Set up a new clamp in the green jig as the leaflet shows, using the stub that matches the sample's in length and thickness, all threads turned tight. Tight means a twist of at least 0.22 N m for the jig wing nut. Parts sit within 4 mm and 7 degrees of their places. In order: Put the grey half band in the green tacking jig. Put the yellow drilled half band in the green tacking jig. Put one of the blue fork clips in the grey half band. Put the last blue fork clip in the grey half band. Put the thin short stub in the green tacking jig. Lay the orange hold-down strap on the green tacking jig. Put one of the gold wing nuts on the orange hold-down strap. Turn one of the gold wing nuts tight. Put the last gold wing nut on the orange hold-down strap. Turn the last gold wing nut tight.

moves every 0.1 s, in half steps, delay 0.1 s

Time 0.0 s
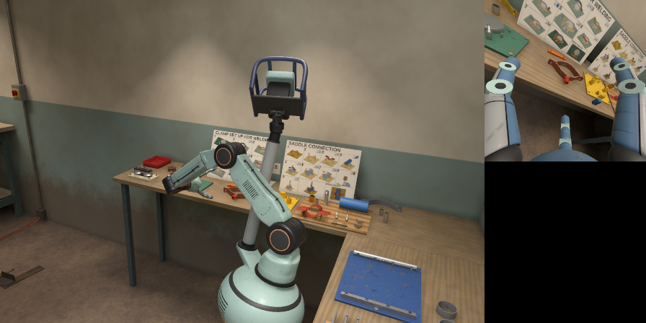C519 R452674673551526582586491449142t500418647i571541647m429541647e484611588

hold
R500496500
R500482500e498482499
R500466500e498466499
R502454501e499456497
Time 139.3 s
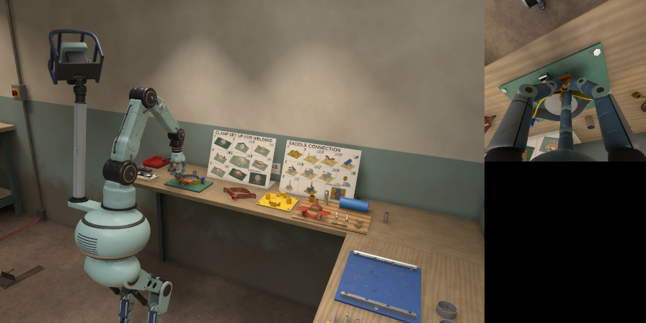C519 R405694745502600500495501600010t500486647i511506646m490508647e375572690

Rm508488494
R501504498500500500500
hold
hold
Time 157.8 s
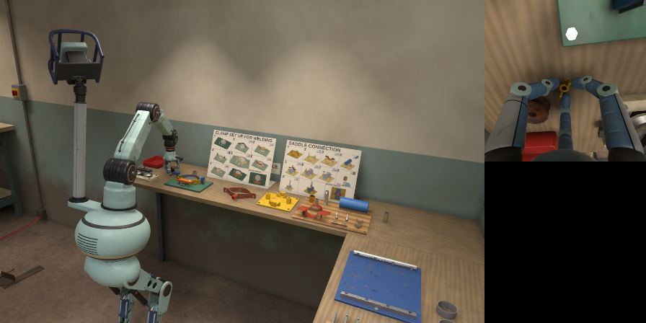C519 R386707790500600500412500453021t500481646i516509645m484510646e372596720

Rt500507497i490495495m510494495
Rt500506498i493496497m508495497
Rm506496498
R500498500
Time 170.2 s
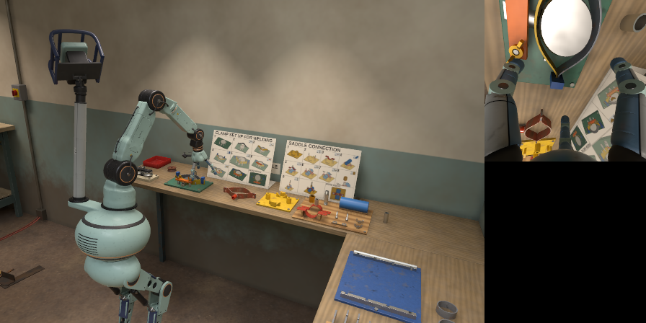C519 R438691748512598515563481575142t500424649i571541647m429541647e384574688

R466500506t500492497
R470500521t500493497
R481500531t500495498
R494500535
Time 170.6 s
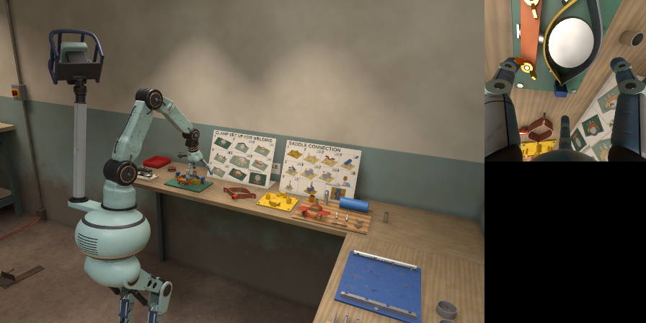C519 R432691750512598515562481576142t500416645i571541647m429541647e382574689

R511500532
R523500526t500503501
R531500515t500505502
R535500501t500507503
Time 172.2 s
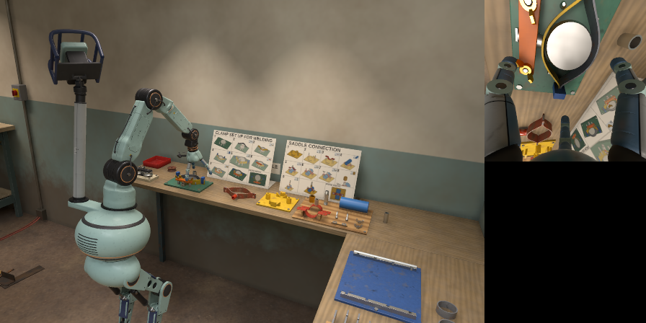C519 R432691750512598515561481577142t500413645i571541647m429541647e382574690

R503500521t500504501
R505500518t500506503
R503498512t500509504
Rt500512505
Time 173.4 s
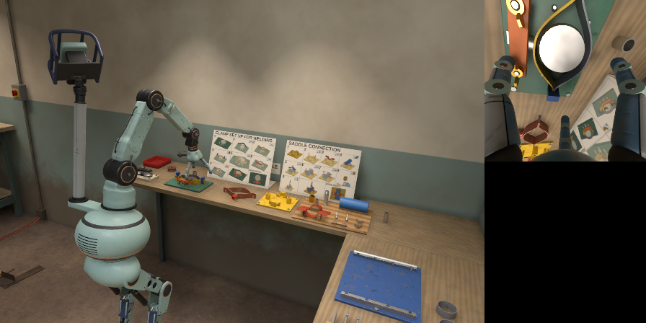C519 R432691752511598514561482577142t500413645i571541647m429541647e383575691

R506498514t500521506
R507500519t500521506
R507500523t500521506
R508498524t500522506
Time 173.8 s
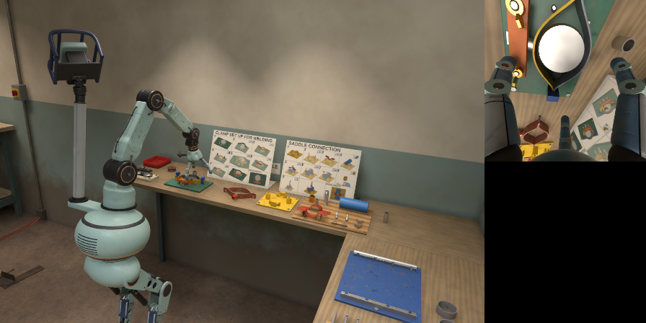C519 R432691753511598514562482577142t500414645i571541647m429541647e383576692

R509498527t500524507
R509498528t500526507
R508496526t500528508
Rt500530509
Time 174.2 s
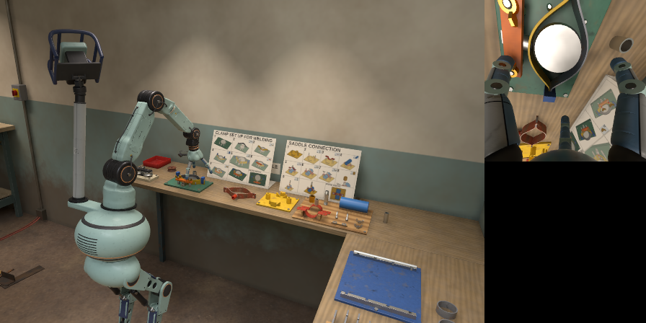C519 R432691755511598513561483577142t500411643i571541647m429541647e384577693

Rt500532509
Rt500533509
Rt500535509
R505496513t500536509
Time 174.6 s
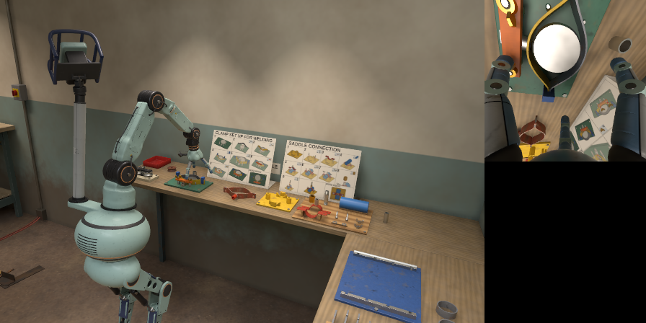C519 R432691755511598514561482577142t500411643i571541647m429541647e384577693

R503496504t500538509
R498488495
R494474488t500534507
R493448483509504495500t500529505
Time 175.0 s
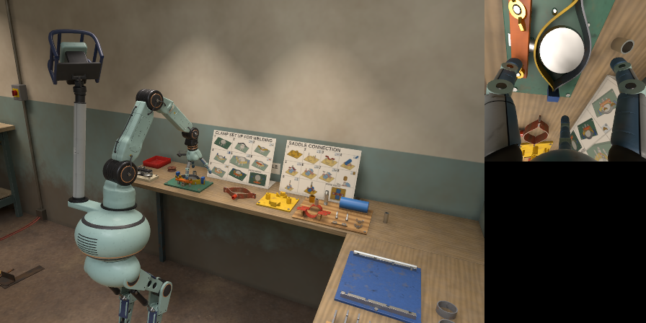C519 R430689752511598514562482576142t500425649i571541647m429541647e382574689

R491418478518502491500t500524504
R483414465528500487500t500501500
R476422453537500482500t500477496
R475434450537500482500t500474495
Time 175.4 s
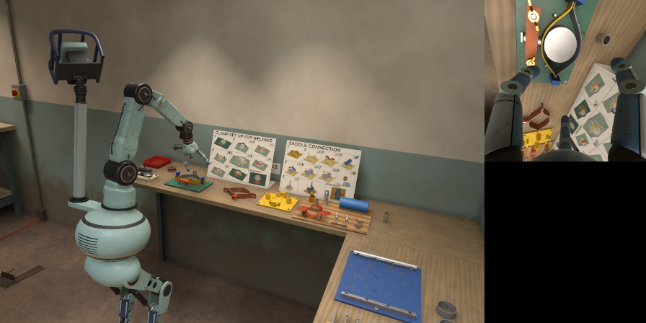C519 R427672745521592534559460570135t500437652i571541647m429541647e368563671

R481444457532500484500t500481495
R487458467526500488500
R491468473520500492500
R492476479516500494500
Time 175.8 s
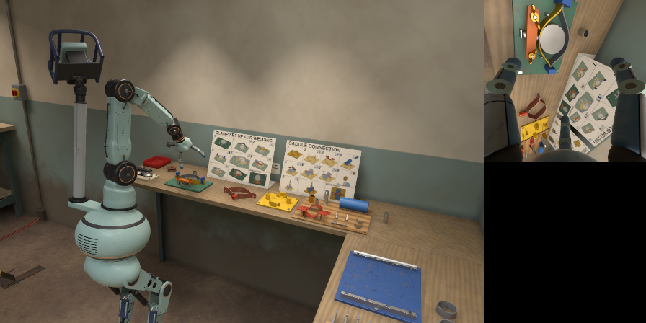C519 R424662738529580552554441560142t500419647i571541647m429541647e356560656

R492482485512500494500
R495488491507500495500
hold
hold
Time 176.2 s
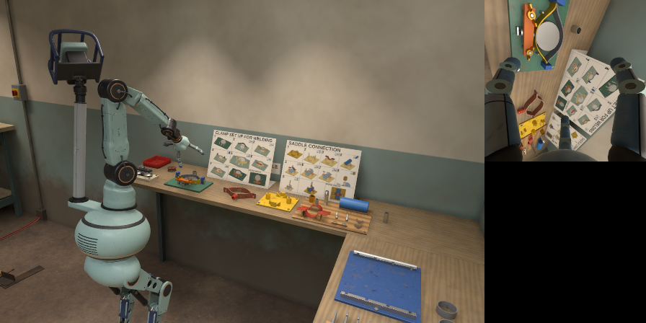C519 R423659735532576557552436556142t500418647i571541647m429541647e352560653

hold
hold
hold
hold
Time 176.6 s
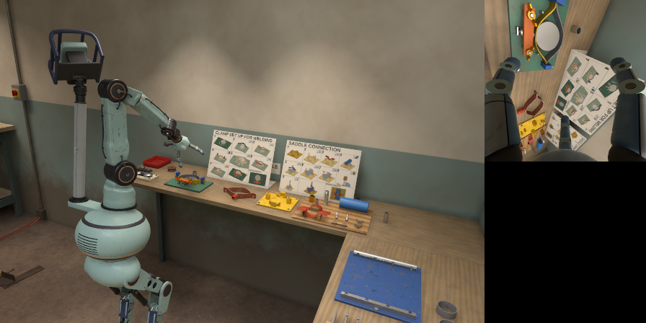C519 R423659736532576557552436556142t500418647i571541647m429541647e352560653

hold
hold
hold
hold
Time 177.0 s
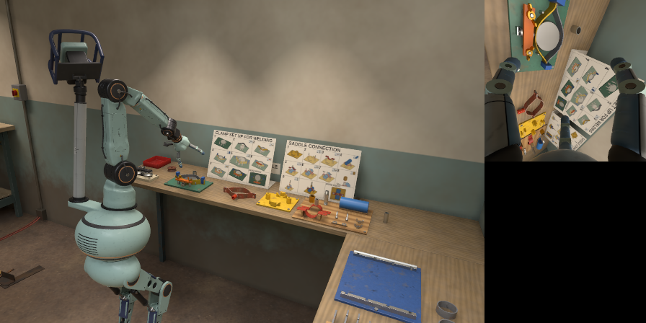C519 R423659736532576557552436556142t500418647i571541647m429541647e352560653

done
